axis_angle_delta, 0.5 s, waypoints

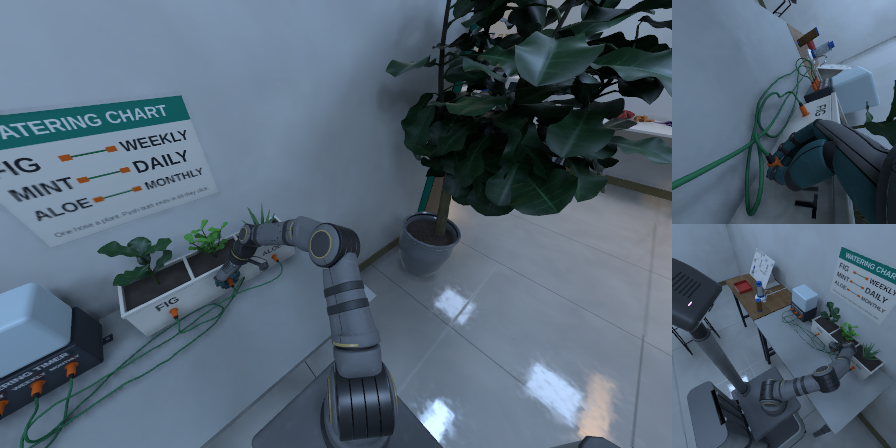R 582 73 56, 28 0 -96, 2 100 0, 8, tips 14 28 104, 18 49 105, 4 49 105. Base. Camera 5 103 688, 59 -50 -63, -65 -76 0

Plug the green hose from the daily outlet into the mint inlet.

position: 0.0 0.0 0.1; rotation: 0.05 0.28 0.96 0.9; gripper: 0.0; thumb: 0.0 -0.1 0.0; index: 0.0 0.1 0.0; middle: 0.0 0.1 0.0
base: 0.0 0.0 0.0
